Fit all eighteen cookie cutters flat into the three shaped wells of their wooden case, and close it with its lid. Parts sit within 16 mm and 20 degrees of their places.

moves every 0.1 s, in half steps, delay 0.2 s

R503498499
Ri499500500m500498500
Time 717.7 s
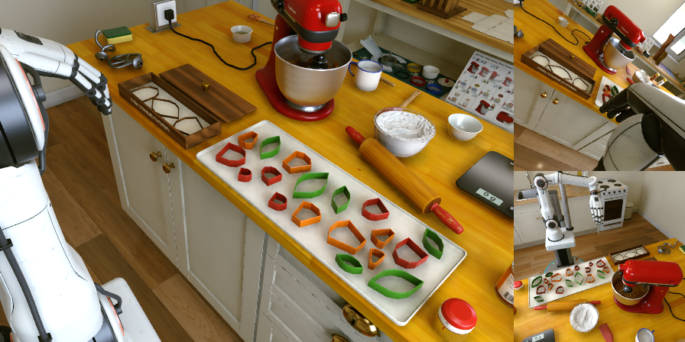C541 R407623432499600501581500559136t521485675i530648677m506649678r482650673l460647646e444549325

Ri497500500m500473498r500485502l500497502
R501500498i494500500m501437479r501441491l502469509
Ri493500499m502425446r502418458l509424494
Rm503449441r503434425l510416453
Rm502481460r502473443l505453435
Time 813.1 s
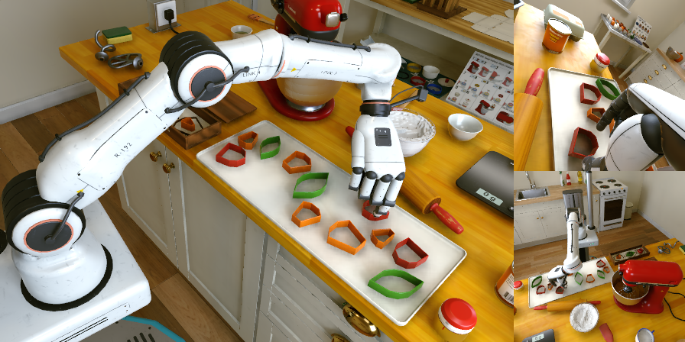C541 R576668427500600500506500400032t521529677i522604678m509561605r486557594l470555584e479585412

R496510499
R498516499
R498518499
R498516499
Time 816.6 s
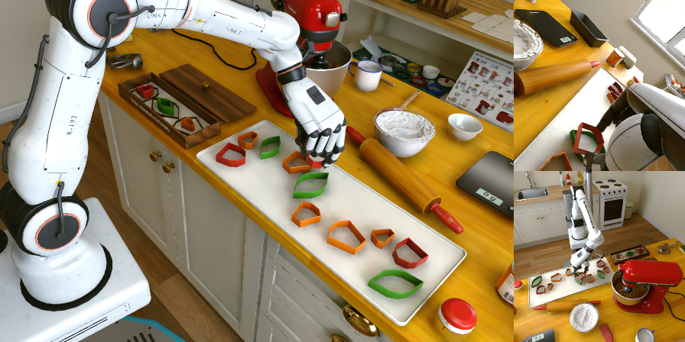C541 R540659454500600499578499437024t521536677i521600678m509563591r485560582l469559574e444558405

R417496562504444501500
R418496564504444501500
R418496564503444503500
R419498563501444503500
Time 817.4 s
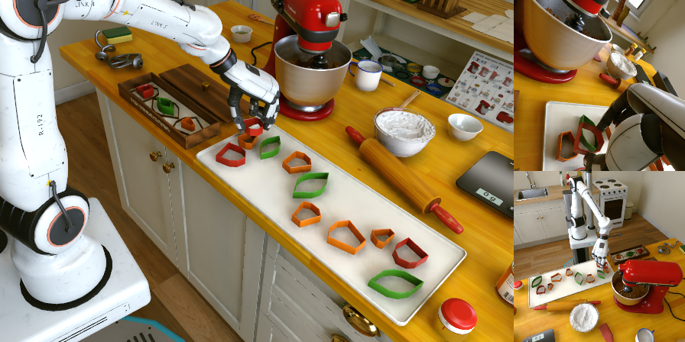C541 R504659482501600499598499519024t521536677i521600678m509563591r485560582l469559574e424551393

R421496563503442503500
R419498563503442503500
R421498563503444503500
R420496565503444503500
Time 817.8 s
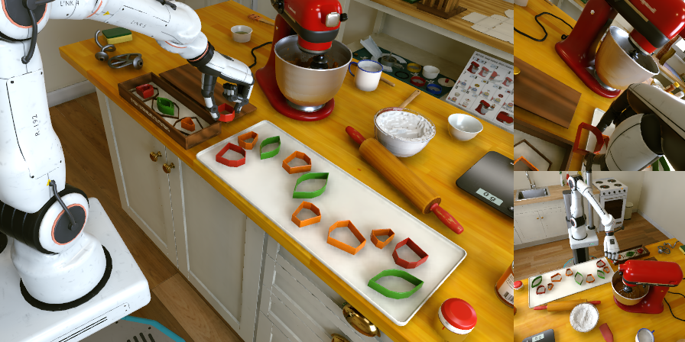C541 R485659496501600498581500559024t521536677i521600678m509563591r485560582l469559574e421550390

R425496563503446503500
R429498560502448505500
R429498560504448506500
R427498559505448504500
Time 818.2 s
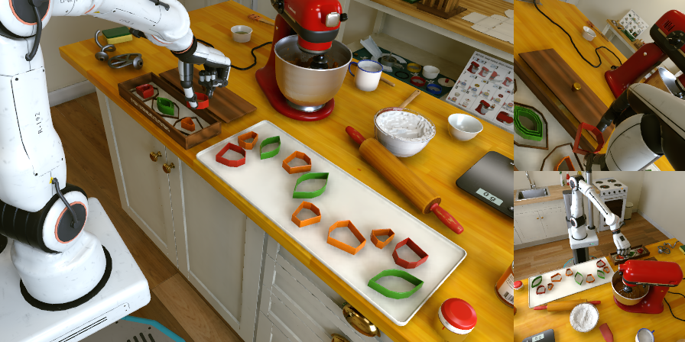C541 R468659510502600498549500587024t521536677i521600678m509563591r485560582l469559574e421551392

R424498560503448503500
R421498563502446505500
R420498565502444505500t499506498i501494499
R420500565502444505500
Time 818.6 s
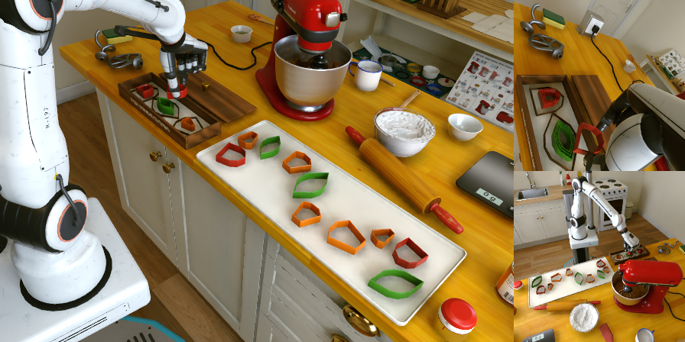C541 R451659523502600499511501599024t521536677i521600678m509563591r485560582l469559574e423552399

R423506564502444505500
R429512560502448505500
R442516548503460508500
R459516533504472506500
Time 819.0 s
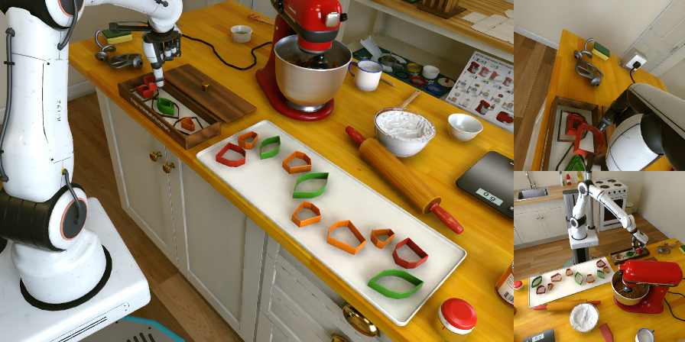C541 R433660536503600499469502595024t520536676i521600678m509563591r485560582l469559574e425557413

R478512517502484505500
hold
R500500500
hold
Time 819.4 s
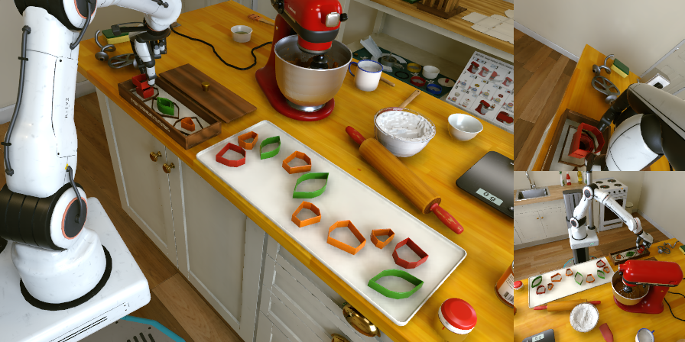C541 R425663543501600499451501587024t520536676i521600678m509563591r485560582l469559574e426562423

hold
hold
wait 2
R501498496
Rt501506499
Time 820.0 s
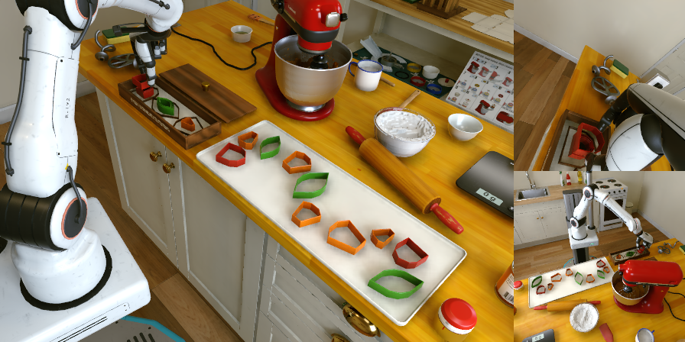C541 R425663543500600500452500588024t520536676i521600678m509563591r485560582l469559574e426562423

hold
hold
R504498495502502501500
R505498493501506503500
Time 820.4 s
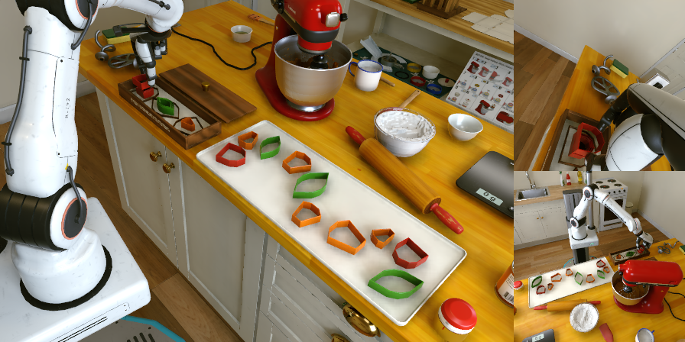C541 R426663543500600500452500588024t520536676i521600678m509563591r485560582l469559574e426562423

hold
R501502496
R501510498
R499518497
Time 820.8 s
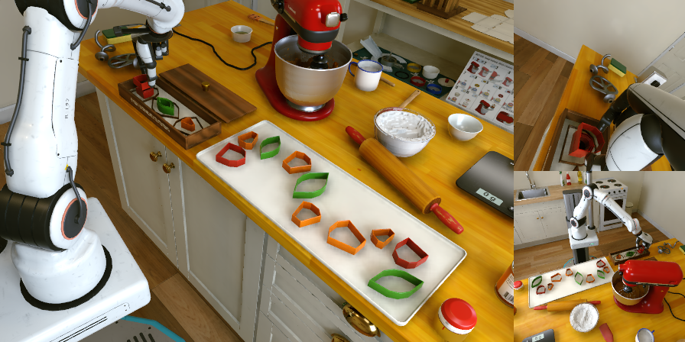C541 R426664542498600500454499589024t520536676i521600678m509563591r485560582l469559574e426561422

R499522497
R499522497
R499520497
R499516497
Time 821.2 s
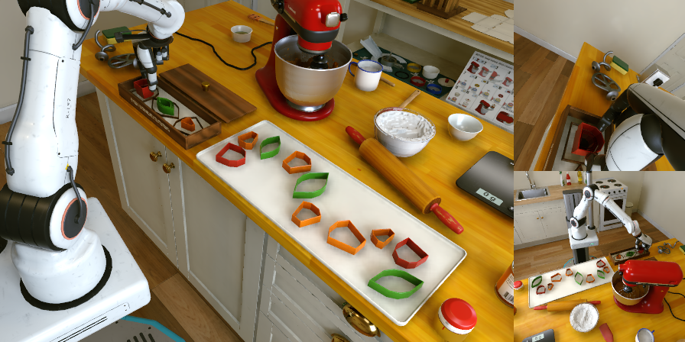C541 R426668542498600500454499589024t520536676i521600678m509563591r485560582l469559574e426562424

R499510497
R499506497
hold
hold
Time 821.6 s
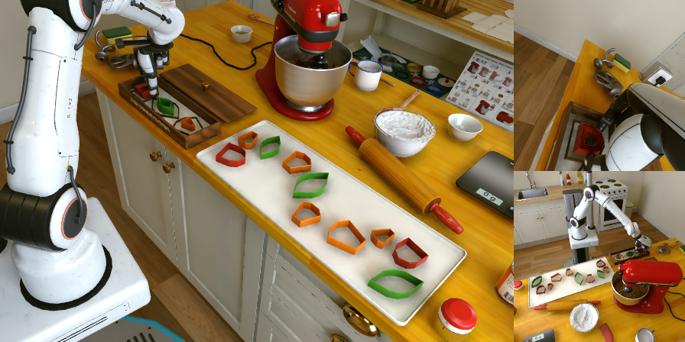C541 R426672542498600500454499589024t520536676i521600678m509563591r485560582l469559574e427563425

hold
R501498496t501503500i501497500
R501500496t500499500i500499500
R499498497i500501500
R499494497t500498500i500502500
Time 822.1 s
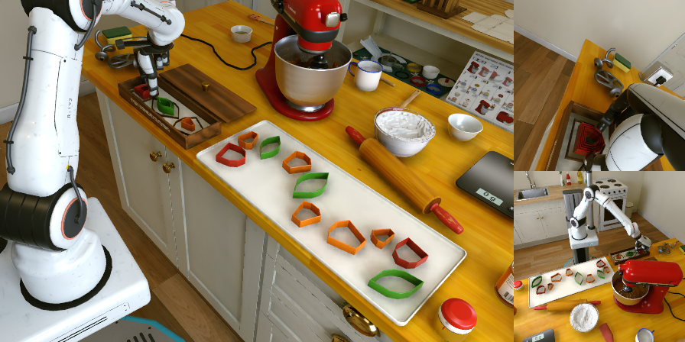C541 R426672542498600500454499589024t521536676i522600678m509563591r485560582l469559574e427563425

R499482497t500498500i500503500
R501470498
R505456493t500497500m500499505r500498503l500499502
R511450487500502500500t501497500m500499508r501496505l499500504
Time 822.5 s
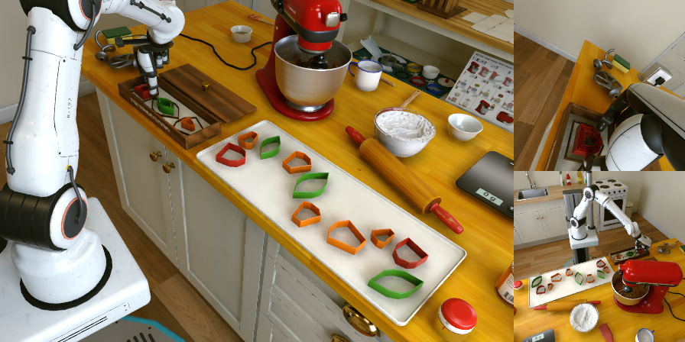C541 R426670542498600500454499589028t520533676i521603678m509563591r485560582l469559574e427563424

R529458471500508500500t501497500m500500509r500498509l501498507
R549474453500514500500m500500508l501499504
R572486434500520500500r500501505l501500502
R584494419500524500500l500500502
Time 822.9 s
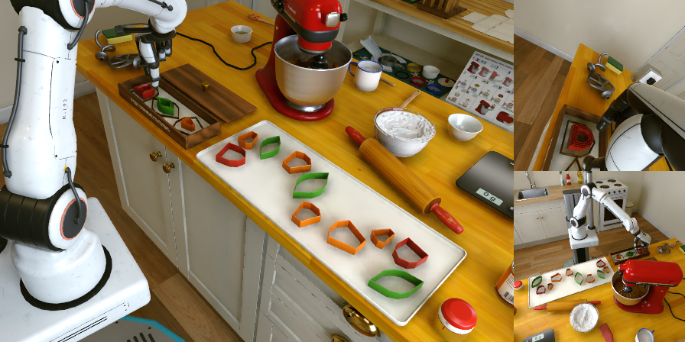C541 R431661538498600501458499591031t521530676i521604678m509562600r486556590l469557580e426560419

R590498413498526499500m500500502r500500502
R593498412498526499500
R590498413498526499500l501499501
R591498411496526499500l501499501
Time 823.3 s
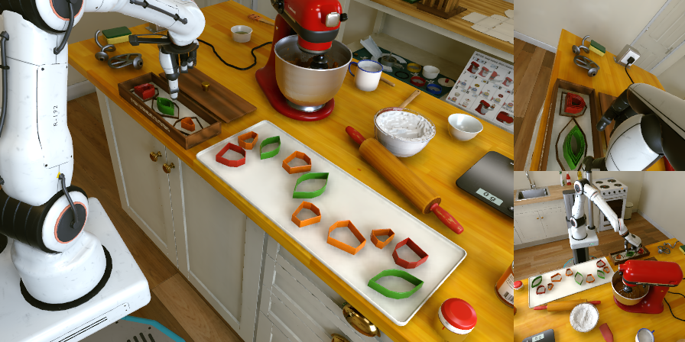C541 R450660521498600502476498597032t521530676i521604678m509562605r486557593l469557583e427554406

R590498413496524499500l501499501
R593500412496524499500
R593500412496526499500l500500501
R593500412497526497500l500500501
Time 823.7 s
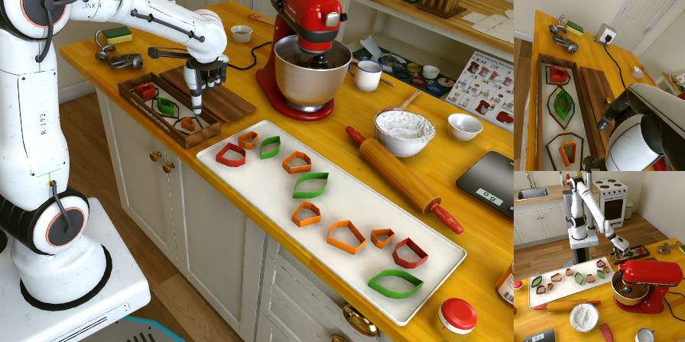C541 R470660503498600502495497600032t521530676i521604678m509562605r486557594l470556584e426551394

R593500412497526497500
R592500414496526499500
R593498412496526499500
R593500412496526499500
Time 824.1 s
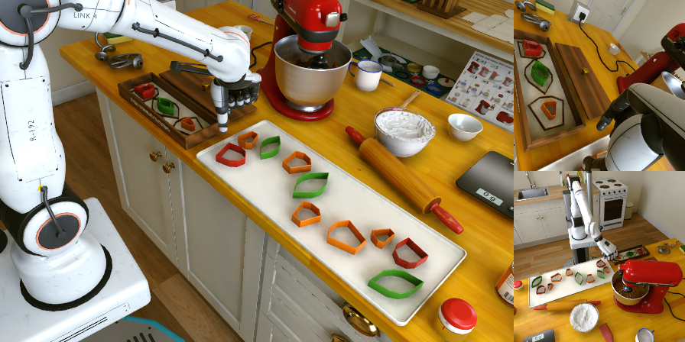C541 R490660485499600503515498599032t521530676i521604678m509562605r486557594l469556585e425550388

R593500412496526499500
R593500412496526499500
R592500414497526497500
R592500414497526497500
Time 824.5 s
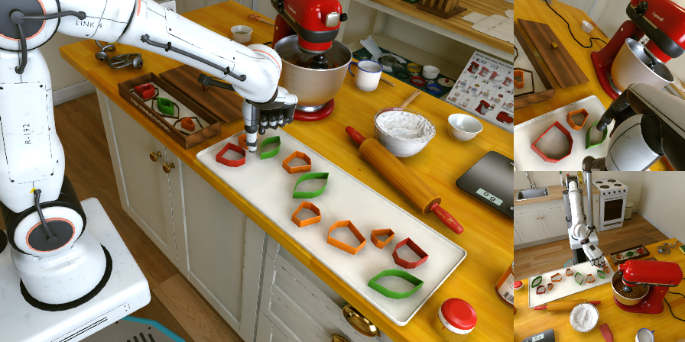C541 R511660466498600502534498594032t521530676i521604678m509562605r486557594l469556585e427550385

R593500412496526499500
R593500412496526499500
R592500414497526497500
R592500414497528497500
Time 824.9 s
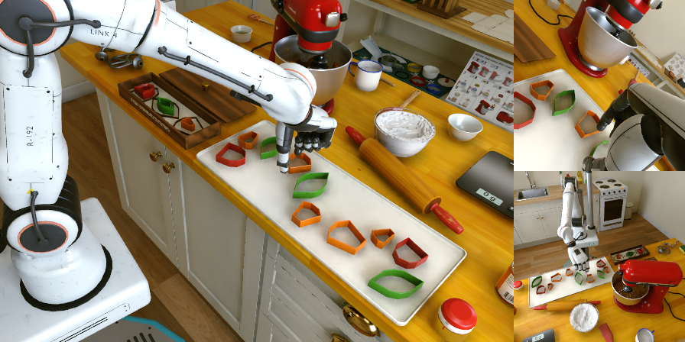C541 R532660448499600502552499585032t521530676i521604678m509562605r486557594l469556585e432551385

R595500413496528499500
R595500413496526499500
R593502412497526497500
R590506413497526497500
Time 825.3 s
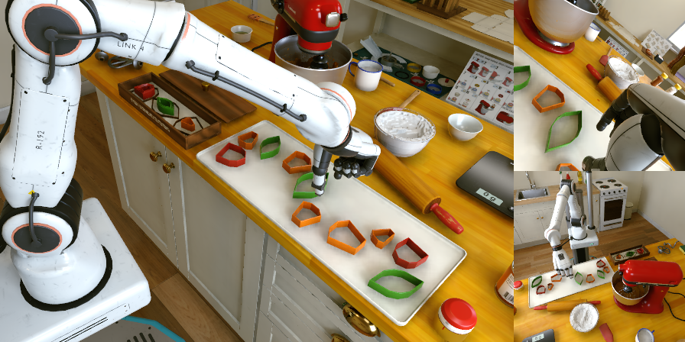C541 R552660429499600501568500573032t521530676i521604678m509562605r486557594l469556585e441553384

R586516418497526497500
R578524428497524497500
R558526446499516497500
R540524464499510497500
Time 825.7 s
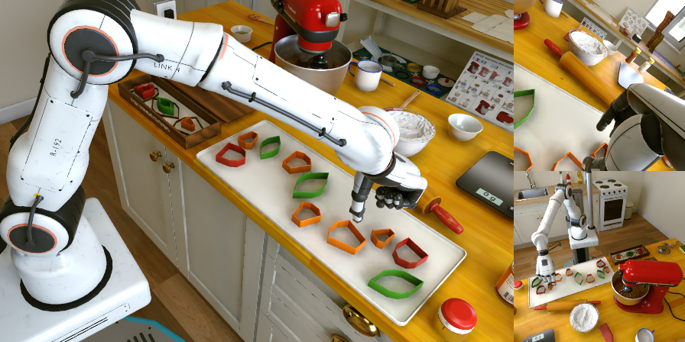C541 R572663412499600501581501559032t521530676i521604678m509562605r486557594l469556585e453558381

R520518482497506497500
R504508495
hold
R500498500
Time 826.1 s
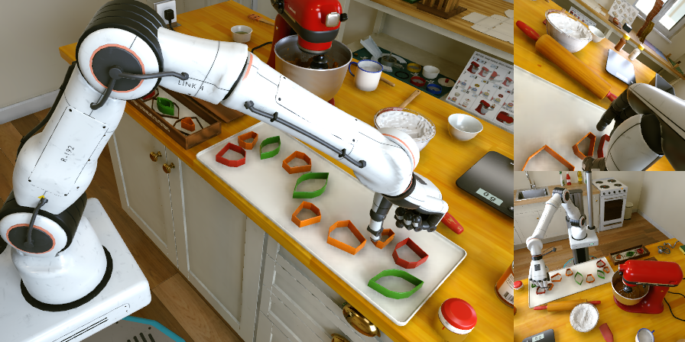C541 R580667405499600500585501553032t521530676i521604678m509562605r486557594l469556585e461562380

R500500500501500498500
hold
hold
hold
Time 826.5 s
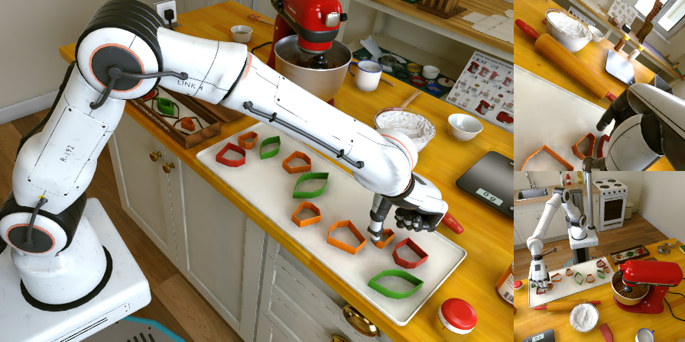C541 R580668405500600500585500553032t521530676i521604678m509562605r486557594l469556585e461562380

hold
R496498500
R495498502
hold
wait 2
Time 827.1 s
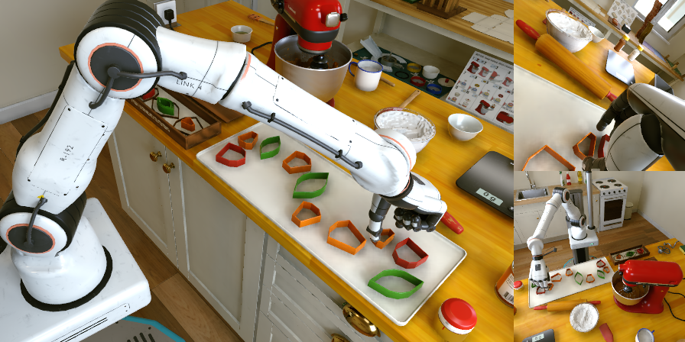C541 R579668405500600500585500553032t521530676i521604678m509562605r486557594l469556585e461562380

R498498499498502499500t500498500i500501500
hold
R496498500499502497500
R496502499
R498508499
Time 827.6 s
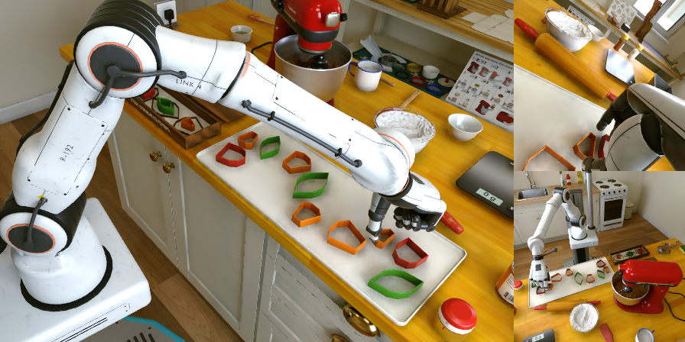C541 R579668405500600500585500552033t521528676i521605678m509562605r486557594l469556585e460562380

R498516499
R498518499
R498518499
R498512499
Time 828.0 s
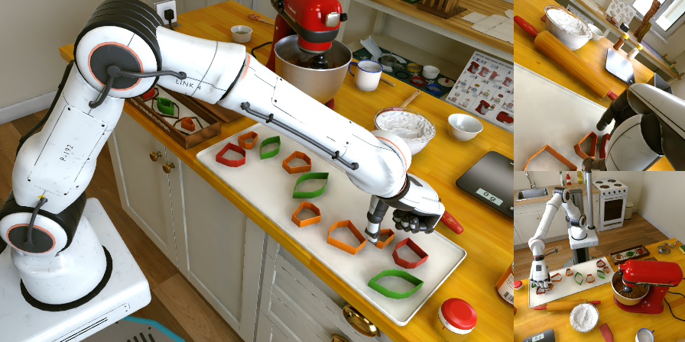C541 R579670405501600499586499551034t521528676i521605678m509562605r486557594l469556585e461562380

R496506499
hold
hold
hold
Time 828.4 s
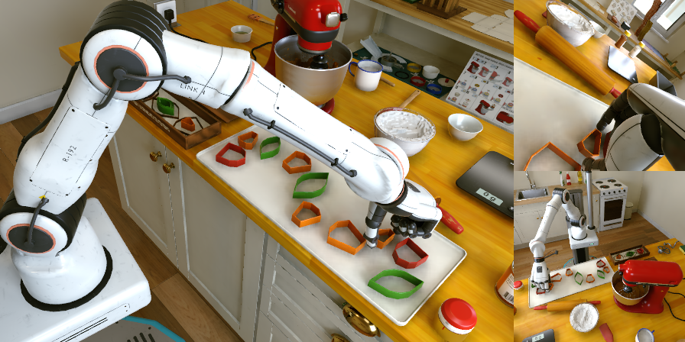C541 R579673405501600499586499551034t521528676i521605678m509562605r486557594l469556585e462562380

hold
Rt500504500i500495500
hold
Rt500504500i500495500
Rt500503501i500495500
Rt500503501i500495500
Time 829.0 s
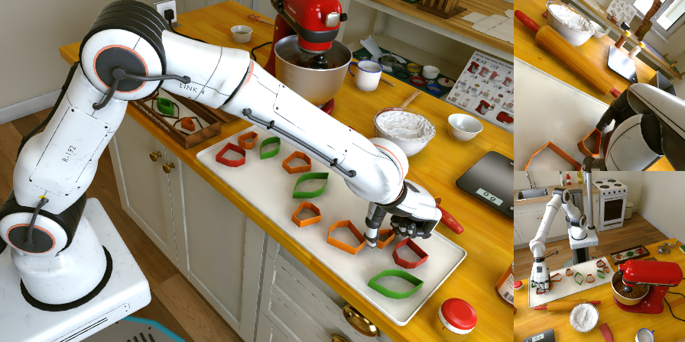C541 R579673405501600499586499551029t521531676i522601678m509562605r486557594l469556585e462562380

Rt500501500i500498500
Rt501504499i501495499m500500497r500501497l501500497
Rt501505498m500499495r500500496l501501496
R497496501t500508499i500493499r500500496
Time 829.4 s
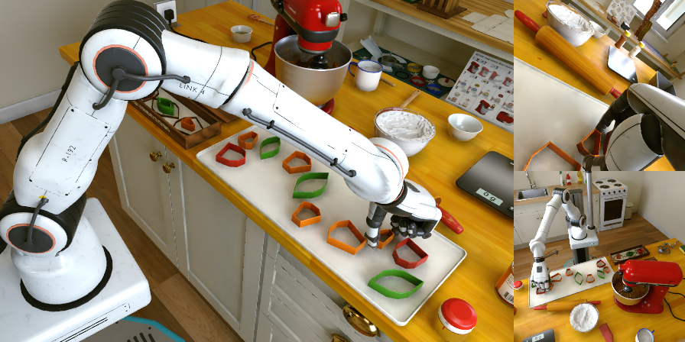C541 R579673405501600499586499551027t521532677i522599678m509562605r486557594l470556585e462562380

R497490501m500500495r500500496l501501496
R498478499m500500495r500500496
R498464499t501507499m500500496r500501496l500501497
R489454506500502500500m500500496r500501496l500501497
